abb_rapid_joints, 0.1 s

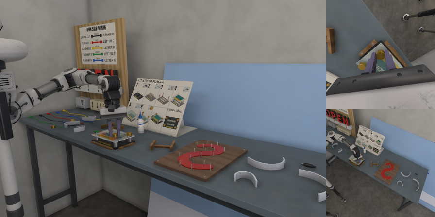R joints 7 108 87 109 -108 -87 -161, 445 -416 69, 1 0 -100, -70 72 -1, 23. Torso joints 523. Base. Camera -462 -1050 406, 90 39 -21, 40 -92 -2
MoveAbsJ [7.4,108.4,86.6,109.1,-107.8,-87.5,-160.9], vmax, fine, tool0;
g_MoveTo 23.5;
Set_torso [522.7];
Set_base [0.0,0.0,0.0];

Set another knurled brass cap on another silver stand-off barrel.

MoveAbsJ [7.3,107.8,86.8,109.0,-107.7,-87.2,-160.7], vmax, fine, tool0;
g_MoveTo 1.1;
Set_base [0.0,-0.1,0.0];
